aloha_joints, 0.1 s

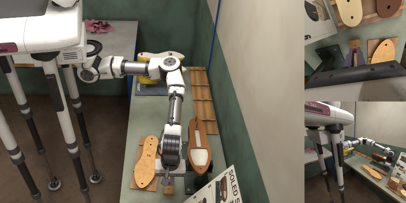R joints 15 98 99 94 -97 -80 -7, 509 -475 68, 1 0 -100, -98 18 -1, 9. Torso joints 626. Base. Camera 345 -1068 1041, 12 73 -67, 99 -16 0
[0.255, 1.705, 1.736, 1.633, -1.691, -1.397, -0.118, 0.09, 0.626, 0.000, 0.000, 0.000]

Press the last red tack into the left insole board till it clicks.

[0.201, 1.761, 1.702, 1.691, -1.742, -1.420, -0.118, 0.00, 0.625, 0.000, 0.000, 0.000]
